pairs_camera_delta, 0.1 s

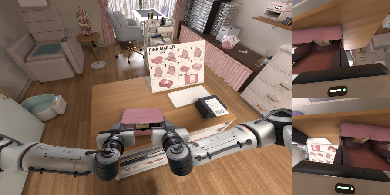R 78 108 568, -4 -23 97, -100 1 -4, 2. L -113 116 562, -5 -23 97, -100 8 -3, 2. Base. Head -3 48. Camera 1303, 0 -67 -74

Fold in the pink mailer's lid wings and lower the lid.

R: position x=+0 y=+12 z=+7 rotation rx=+6.0 ry=-0.5 rz=+0.2 grip=-2 | L: position x=+1 y=+11 z=+7 rotation rx=+6.5 ry=-0.4 rz=+0.3 grip=-2
